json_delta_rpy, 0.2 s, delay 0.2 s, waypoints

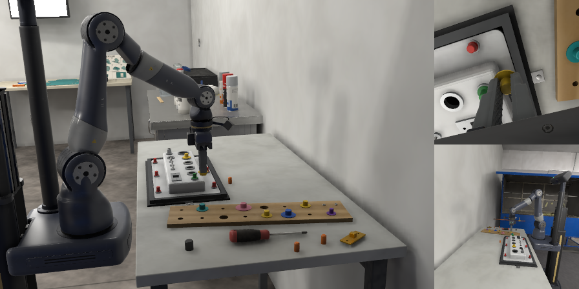R 406 115 101, -1 -1 -100, -1 -100 1, 13. Base. Camera 237 -1196 531, 16 95 -26, 99 -17 -3

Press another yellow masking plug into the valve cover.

{"arm": {"position": {"x": -8.1, "y": 53.1, "z": 5.4}, "rotation": {"roll": 0.4, "pitch": -0.2, "yaw": -0.2}, "grip": 0.01}, "base": {"forward": 0.7, "left": 0.7, "turn_left": 0.0}}
